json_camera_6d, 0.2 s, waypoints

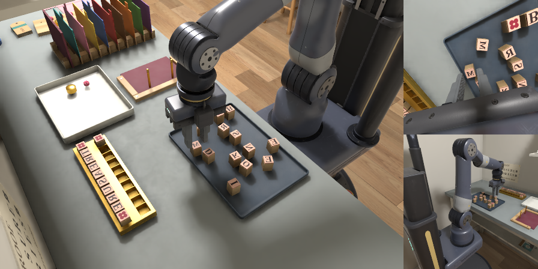R -12 9 724, -1 68 73, 89 -33 31, 26. Base. Camera 1390, 0 -68 -74
{"arm": {"position": [-0.012, 0.009, 0.724], "rotation": [-0.455, -0.655, 0.603, 0.890, -0.330, 0.313], "gripper": 0.026}, "base": [0.000, 0.000, 0.000]}

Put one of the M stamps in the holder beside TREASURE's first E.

{"arm": {"position": [-0.013, 0.009, 0.724], "rotation": [-0.455, -0.655, 0.603, 0.890, -0.330, 0.313], "gripper": 0.026}, "base": [0.000, 0.000, 0.000]}
